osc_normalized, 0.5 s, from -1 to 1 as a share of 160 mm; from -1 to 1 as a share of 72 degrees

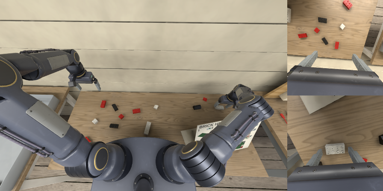R 479 -636 36, 0 0 -100, 12 99 0, 82. L 437 343 308, 0 0 -100, 0 100 0, 110. Base. Camera 44 0 835, 55 1 -83, 2 -100 0

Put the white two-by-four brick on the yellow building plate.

[-0.003, 0.003, -0.085, 0.002, 0.002, 0.000, 0.24, 0.000, 0.000, 0.000, 0.000, 0.000, 0.000, -1.00, 0.000, 0.000, 0.000]
